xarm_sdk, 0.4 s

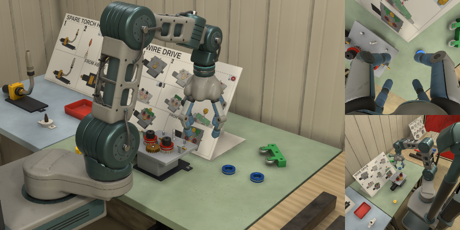R 486 -117 989, -1 1 -100, -6 -100 -1, 83, tips 0 -51 157, 51 0 157, 0 51 157, -51 0 157. Base. Camera -474 -1022 1631, 62 66 -42, 73 -68 -1
arm.set_servo_cartesian([485.5, -117.2, 989.0, -179.6, 0.3, -3.2])
arm.set_gripper_position(440)
arm.move_thumb(0.0, -50.9, 157.3)
arm.move_index(50.7, 0.0, 157.2)
arm.move_middle(0.0, 51.1, 157.5)
arm.move_ring(-50.8, 0.0, 157.5)
base.move(0.0, 0.0, 0.0)

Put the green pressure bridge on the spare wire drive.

arm.set_servo_cartesian([564.8, -170.6, 969.2, -179.9, 0.0, 19.5])
arm.set_gripper_position(439)
arm.move_thumb(0.0, -51.2, 157.0)
arm.move_index(51.6, 0.0, 156.8)
arm.move_middle(0.0, 50.9, 157.3)
arm.move_ring(-51.0, 0.0, 157.3)
base.move(0.1, 0.0, 0.0)
